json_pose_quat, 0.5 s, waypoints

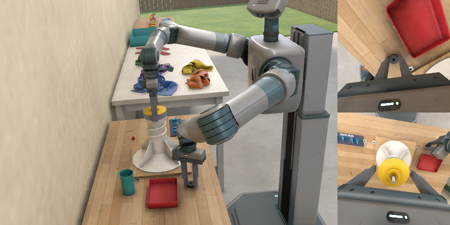R 573 35 253, 0 0 -100, 0 100 0, 128. L 444 260 15, -1 0 -100, 90 -44 -1, 32. Base. Camera 496 1434 869, 1 -91 -41, -100 2 -8
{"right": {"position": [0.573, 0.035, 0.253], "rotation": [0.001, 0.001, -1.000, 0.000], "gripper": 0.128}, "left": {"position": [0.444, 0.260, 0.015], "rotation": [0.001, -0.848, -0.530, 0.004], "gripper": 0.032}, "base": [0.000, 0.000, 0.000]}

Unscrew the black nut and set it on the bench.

{"right": {"position": [0.573, 0.033, 0.253]}, "left": {"position": [0.445, 0.258, 0.015], "gripper": 0.000}, "base": [0.000, 0.000, -0.001]}
